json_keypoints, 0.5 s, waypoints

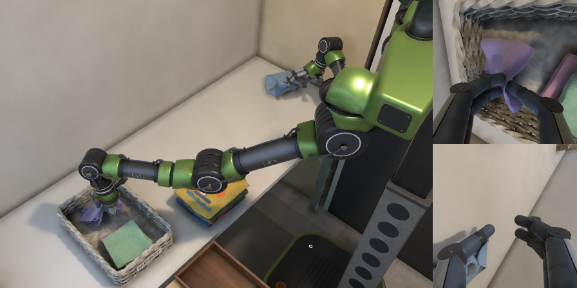R 510 -349 948, 51 60 -62, 27 57 78, 30, tips 0 -24 146, 12 23 147, -12 22 147. L 661 586 918, 42 -3 -91, -90 6 -42, 1, tips 0 10 143, 12 -8 144, -12 -9 144. Base. Camera -140 978 2050, 44 -54 -72, -77 -64 1
{"right": {"points": [449.1, -420.4, 1021.6, 503.8, -362.8, 928.3, 517.0, -334.3, 966.9], "thumb": [0.0, -24.2, 145.7], "index": [11.5, 22.9, 146.8], "middle": [-11.5, 22.3, 147.1]}, "left": {"points": [610.6, 590.1, 1026.5, 651.7, 587.0, 913.3, 670.5, 585.8, 922.1], "thumb": [0.0, 9.9, 142.8], "index": [11.5, -7.6, 143.7], "middle": [-11.5, -8.5, 144.3]}, "base": [0.0, 0.0, 0.000]}

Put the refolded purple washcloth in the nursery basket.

{"right": {"points": [449.2, -420.5, 1021.5, 503.9, -362.9, 928.2, 517.1, -334.4, 966.8], "thumb": [0.0, -24.0, 145.6], "index": [11.5, 23.0, 146.8], "middle": [-11.5, 21.6, 147.0]}, "left": {"points": [594.9, 594.1, 1011.9, 630.7, 592.3, 897.0, 649.2, 591.0, 904.5], "thumb": [0.0, -14.3, 127.9], "index": [11.5, 10.0, 135.1], "middle": [-11.5, 10.4, 134.6]}, "base": [0.0, -0.1, 0.000]}
